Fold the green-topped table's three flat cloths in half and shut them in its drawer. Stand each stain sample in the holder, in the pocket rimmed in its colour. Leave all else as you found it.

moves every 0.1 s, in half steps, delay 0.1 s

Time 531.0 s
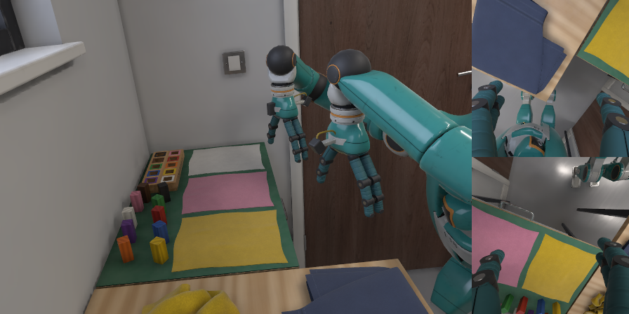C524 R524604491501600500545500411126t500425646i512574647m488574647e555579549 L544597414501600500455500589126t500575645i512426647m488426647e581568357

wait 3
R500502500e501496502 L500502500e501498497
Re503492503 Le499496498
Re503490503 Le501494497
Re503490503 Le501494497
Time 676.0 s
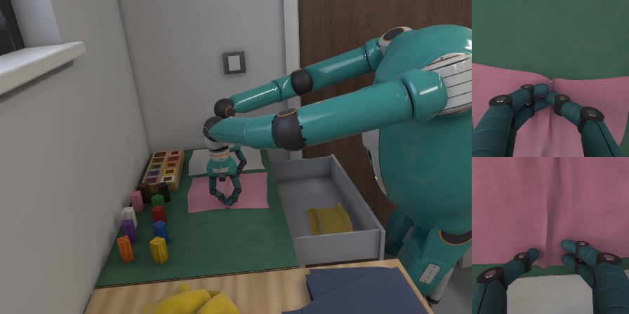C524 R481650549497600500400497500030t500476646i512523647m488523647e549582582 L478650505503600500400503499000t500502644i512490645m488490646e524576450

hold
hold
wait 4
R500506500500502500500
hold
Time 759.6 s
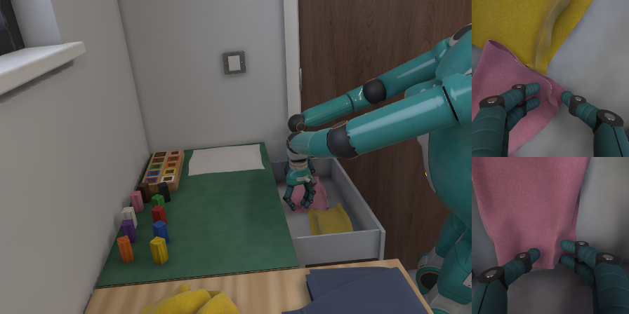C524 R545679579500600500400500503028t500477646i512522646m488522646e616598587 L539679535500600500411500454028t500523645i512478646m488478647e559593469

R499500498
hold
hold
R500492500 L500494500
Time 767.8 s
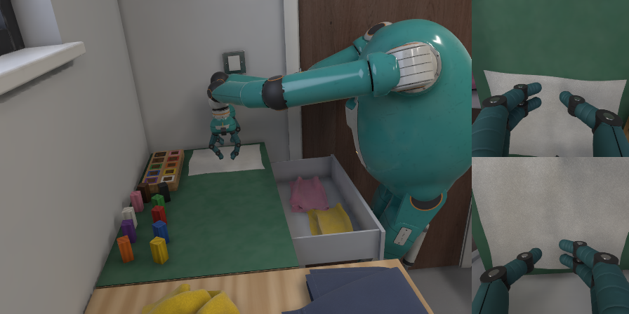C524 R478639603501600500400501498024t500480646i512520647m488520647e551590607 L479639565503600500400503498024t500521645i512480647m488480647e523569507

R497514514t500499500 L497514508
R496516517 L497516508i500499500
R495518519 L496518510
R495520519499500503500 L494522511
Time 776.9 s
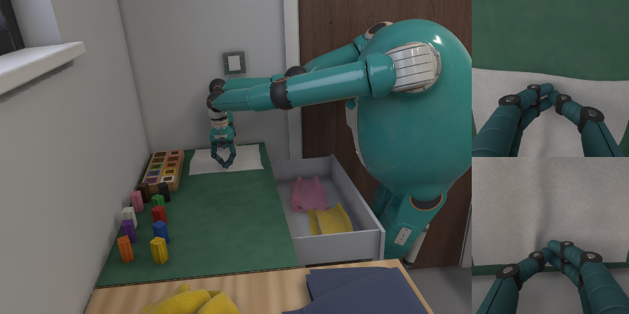C524 R475647611501600500400501498000t500495645i512504647m488504647e549585609 L476649569502600500400502498000t500505646i512496647m488496647e528574519

Rt500504498i500496498m500496498 Lt500496497i500504498m500504498
Rt500503499i500497499m500498499 L500502500t500494497i500505498m500505498
Rm500497499 Lt500492496i500507497m500507497
Rt500504498i500497498 Lt500490495i500508496m500508496
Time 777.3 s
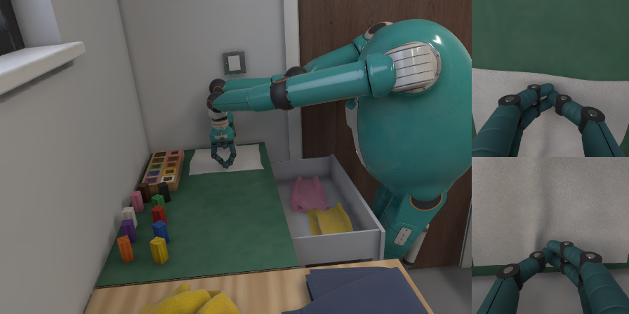C524 R475647611501600500400501498000t500496645i512504647m488504647e549585609 L476649569502600500400502498000t500504645i512497646m488497646e528574519

Rt500502499i500498499m500498499 Lt500492496i500506497m500506497
hold
Rt500504498i500497498m500497498 Lt500492496i500506497m500506497
Rt500504498 L502500499
R504498500t500497500i500503500m500504500 L502496499t500501498i500497499m500497499
R508494499t500485501i500514501m500514501 L499492498500502500500t500516501i500484501m500484501
Rt500479500i500519500m500519500 L500494500t500522501i500477501m500481500
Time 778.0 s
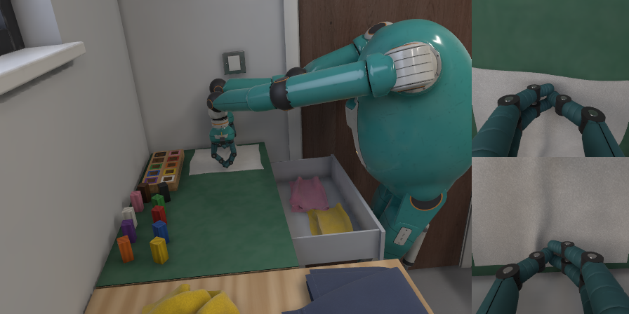C524 R476646611501600500400501498000t500495645i512505646m488505646e549586609 L476648569502600500400502498000t500504644i512496645m488496645e528574519

Rt500482500i500517500m500517500 Lt500522501i500479501m500478501
R500500500497500499500 Lt500513500
R500500500i500505500 Lt500506500i500494500
R501500502500500500500 L500504500m500497500
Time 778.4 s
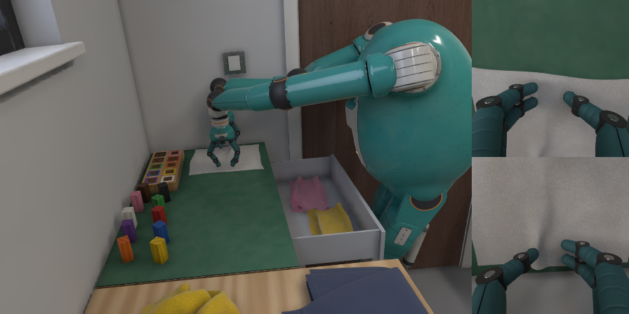C524 R476646611501600500400501498031t500475645i512523646m488523647e550588610 L476648569502600500400502499035t500527645i512475646m488475646e528573518

hold
R500502500 L500504500
hold
R499504498 L500504500
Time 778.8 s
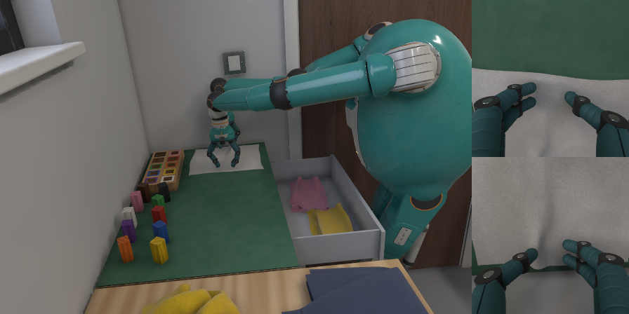C524 R476646611501600500400501498034t500474645i512525646m488525647e550588610 L476648569502600500400502499039t500529645i512473646m488472647e528574519

R500508500
R500510500 L500504500
R500512500 L500504500
R500510500 L502504499
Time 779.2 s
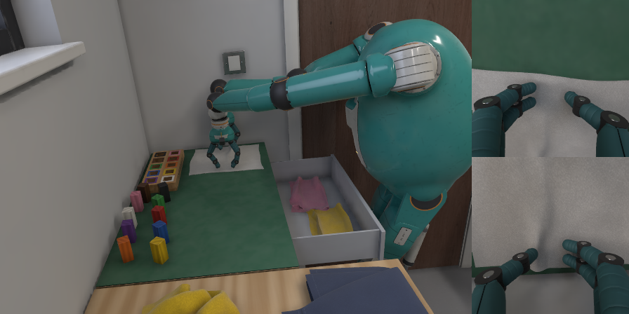C524 R476648611501600500400501498034t500474645i512525646m488525647e550587610 L476649569502600500400502499039t500529645i512473646m488472646e528574519

R500508500 L502504499
R500506500
hold
hold
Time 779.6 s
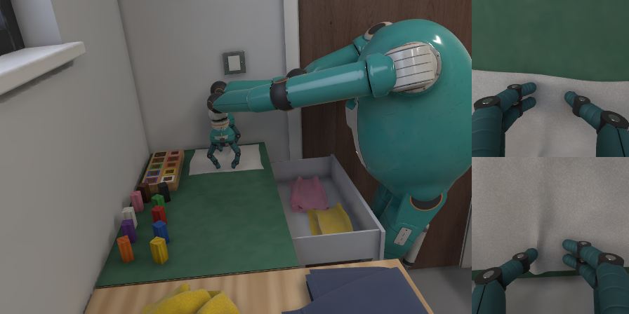C524 R476649611501600500400501498034t500474645i512525646m488525647e550587609 L476650569502600500400502499039t500529645i512473646m488472647e528574519

hold
hold
hold
R500498500 L498500501
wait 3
R500502500
R500504500 L500502500
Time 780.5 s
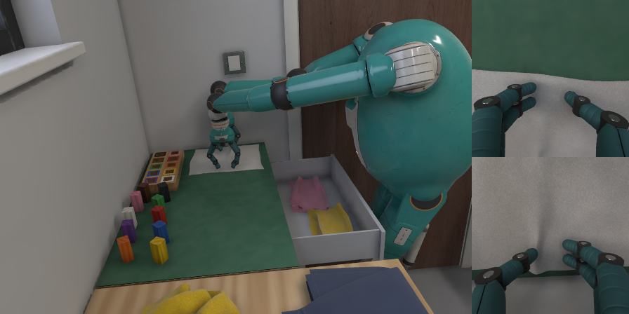C524 R476649611501600500400501498034t500474645i512525646m488525647e550587609 L476650569502600500400502499039t500529645i512473646m488472646e529574520

R500506500 L500506500
R500508500 L500510500
R500508500 L500510500
R500510500 L502510499
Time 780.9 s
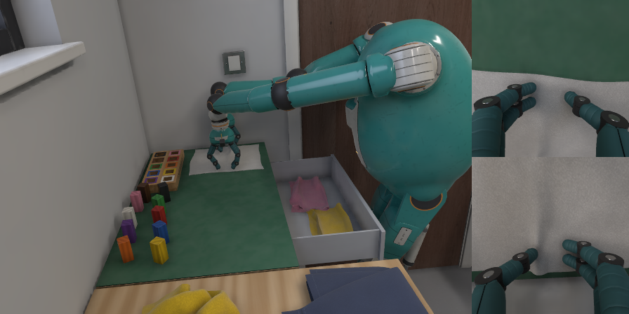C524 R476650611501600500400501498034t500474645i512525646m488525646e550587609 L476650569502600500400502499039t500528645i512472646m488472647e529575521

R500512500
L500510500t500501501
Ri500501501m500501501 Li500499501
R500510500m500502501
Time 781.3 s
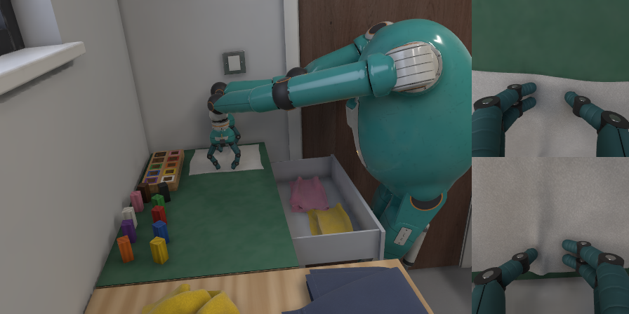C524 R476650611501600500400500498034t500473645i512524646m488524646e550586609 L476651569502600500400502499039t500529645i512473646m488472646e530575521

R500508500
Ri500502501 L500508500
Lm500500501
L500506500i500499501
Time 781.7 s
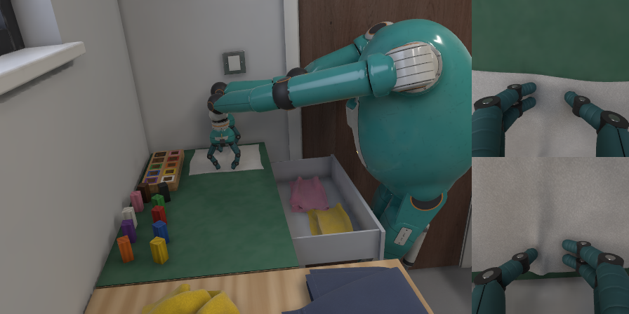C524 R476650611500600500400500498034t500473645i512524646m488524646e550587609 L476650569502600500400502499039t500529645i512473646m488472646e530575521

R500506500
Rm500503501 L500506500i500498501
hold
Rt500501500i500503501
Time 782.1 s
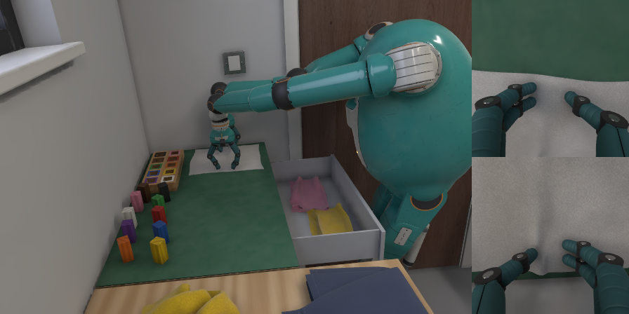C524 R476650611501600500400501498034t500473645i512524646m488524646e550587609 L476650569502600500400502499039t500529646i512473647m488472647e529575521

Lm500499500
Li500498500
Rm500504501
R502508499500500500500 L500508500
R502508499499500503500t500501501 Li500498500m500500499
Ri500504502 Lt500502500
R500510500m500503501 L502510499t500502501
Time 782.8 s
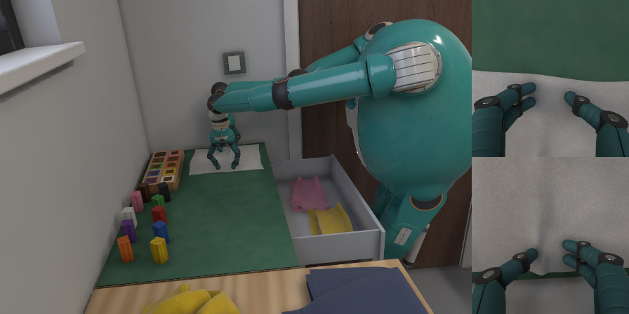C524 R476650611499600500400499498034t500474645i512525647m488525647e551589610 L476650569502600500400502499039t500528646i512472647m488472647e529575521

Ri500503501
Lt500502501m500500501
Ri500503500m500501500 L500510500
Rm500500501
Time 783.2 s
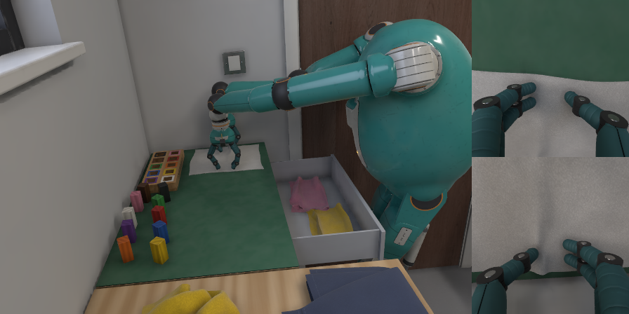C524 R476650611499600500400499498034t500475646i512525647m488527647e551589610 L476650569501600500400501499039t500529646i512472646m488472646e529575520

Rt500499500 Li500498501
Ri500502500m500499500
Ri500501500 Lt500503501
Rt500506500i500495500m500494500 Lt500496500i500504500m500505500
R500510500 Lt500495500i500505500
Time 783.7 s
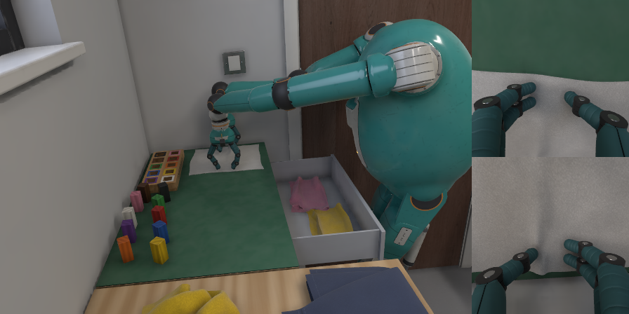C524 R476650611499600500400499498036t500474646i512527647m488526647e551589610 L476650569502600500400502499039t500528646i512472647m488472647e529575521

Rt500501500i500494500 L500508500i500505500m500506500
R500510500i500494500m500498499 Lt500499500i500505500
Ri500494500 Li500506500m500506500
Ri500494499 Li500506500m500507500
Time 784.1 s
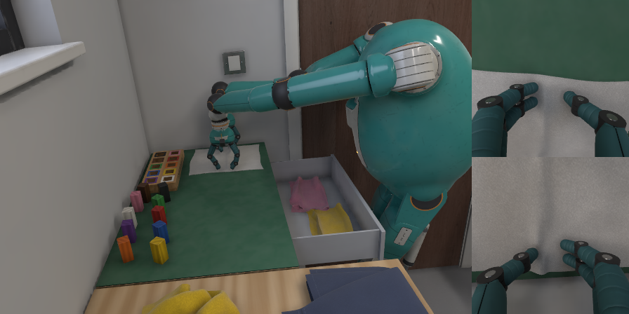C524 R476650611499600500400499498032t500474646i512521647m488525648e551589610 L476650569502600500400502499035t500527646i512476647m488474647e529574521

Ri500494499 Li500506500
L500508500i500506499m500502499
Ri500495500 Li500506500
Ri500495500 Li500505500
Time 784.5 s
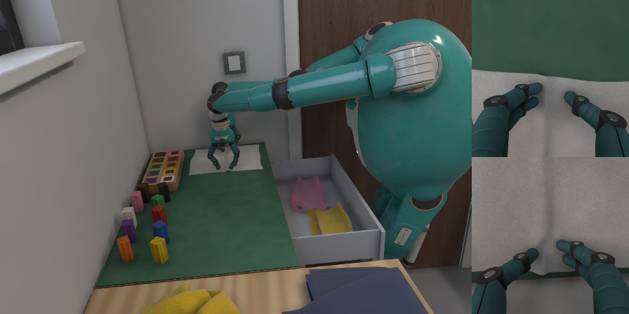C524 R476650611499600500400499498028t500475646i512515646m488524647e551589610 L476650569502600500400502499032t500528646i512482647m488476648e529575521

Ri500495500 Li500505500
R500510500i500495500 Li500506500
Ri500495500 L500510500i500503500
Ri500495500 Lt500492498i500506498m500505499
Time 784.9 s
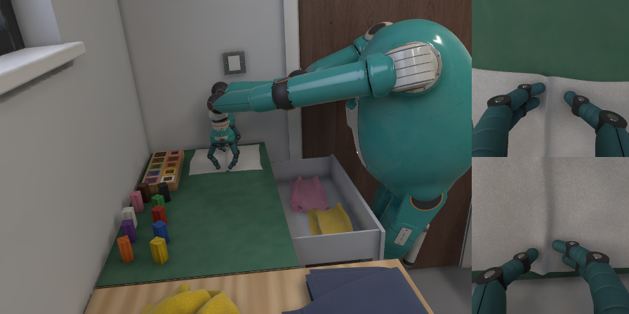C524 R476650611499600500400499498025t500474646i512510647m488524647e551589610 L476650569502600500400502499030t500528646i512485647m488477647e529574521

R500512500i500494500 Lt500485495i500511495m500510497
Lt500481494i500515494m500514496
Rt500506498i500496498m500496499 Lt500486495i500514495
Rt500513496i500491496m500491498 Lt500491497i500509497m500508498
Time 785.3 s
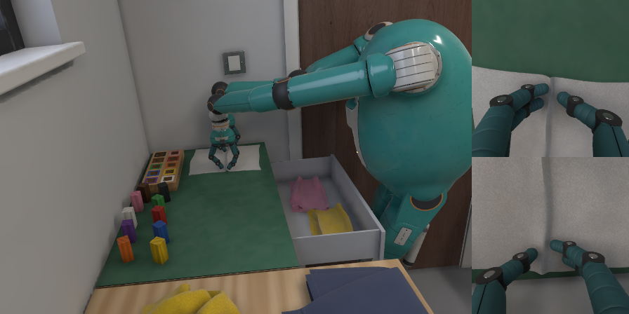C524 R476650611499600499400499498025t500473646i512507648m488524647e551589610 L477651569502600500400502499008t500515642i512493644m488486644e530575521

Rt500519493i500487493m500487496 L500504500t500494499i500507499m500506499
R503508501t500517494i500487494m500489496 L500506500i500508498
R503506501t500510497i500491496m500490497 L500510500t500494498m500504499
R500506500t500507498i500492497 Lt500493498i500509497m500505499
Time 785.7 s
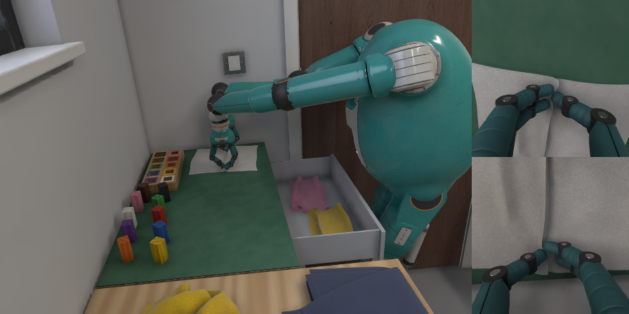C524 R476651611499600499400499498001t500488641i512499643m488513644e551589610 L476651569502600500400502499000t500510641i512497644m488493643e530575521

R500508500t500507498i500491497m500496500
Rt500508497i500490496m500497500 Lt500492497i500510497m500505498
Rm500497500 Lm500506498
R500510500t500509497i500490496 Lt500491497
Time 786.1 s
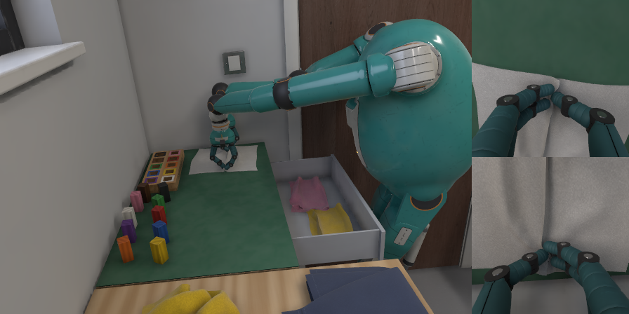C524 R476651611499600499400499498000t500489642i512499644m488507643e551589610 L476651569502600500400502499000t500510642i512497644m488493644e530575522

Ri500489496 Li500510496
Rt500509497m500498500 Lt500491496m500506497
Rt500510496i500489495m500497499 L500510500t500490496i500511496m500507497
R501506497 L499506498
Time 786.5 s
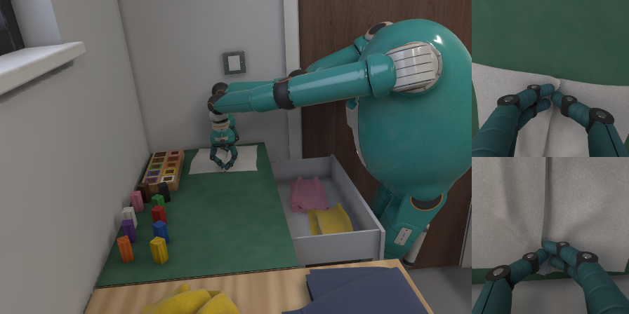C524 R476651611499600499400499498000t500489643i512498645m488506643e551589610 L476651569502600500400502499000t500510642i512498644m488493644e530575522

R500500496t500511496 L498500496
R501490491 L499490494
R501478487501502502500 L502480488501502502500i500512495m500507497
R500468485502502506500t500510495m500497499 L505470485501502506500t500490495
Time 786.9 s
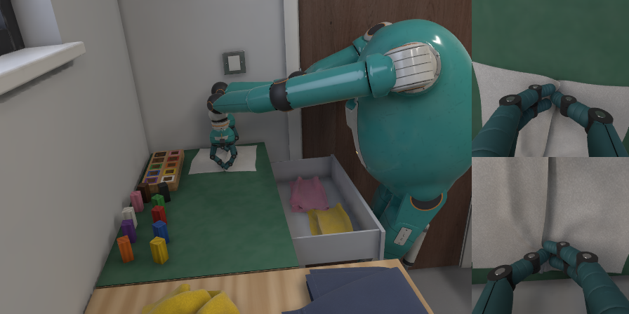C524 R476649610499600499400499498000t500491643i512499645m488505643e551590609 L476650568502600500400502499000t500508643i512500645m488495644e528575518

R504470483501500506500t500510495 L506468484501500508500m500507498
R504472483501498508500 L508472483500498511500t500490496
R506474482500498511500m500497499 L508474483500498511500
R506476482498498512500 L508474483499498513500i500507497m500508497
